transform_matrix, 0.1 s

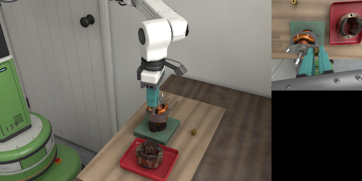R 771 177 166, 0 0 -100, 40 -92 0, 14. Camera 1235 -386 677, -58 61 -54, 74 68 -3
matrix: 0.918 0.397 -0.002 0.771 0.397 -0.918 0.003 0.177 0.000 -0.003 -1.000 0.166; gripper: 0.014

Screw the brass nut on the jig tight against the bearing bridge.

matrix: 0.918 0.397 0.006 0.771 0.397 -0.918 0.003 0.177 0.007 0.000 -1.000 0.167; gripper: 0.029
